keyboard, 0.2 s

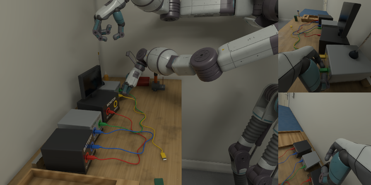R -125 183 887, 1 100 0, -93 1 -37, 11, tips 24 36 134, 26 80 135, 9 54 92. L -120 550 1166, -56 81 19, 3 -20 98, 6, tips 24 -39 134, 26 -78 135, 8 -53 93. Base. Camera 594, -1 43 90, 100 3 0

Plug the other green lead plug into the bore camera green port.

L> r1 middle 0 -1 0
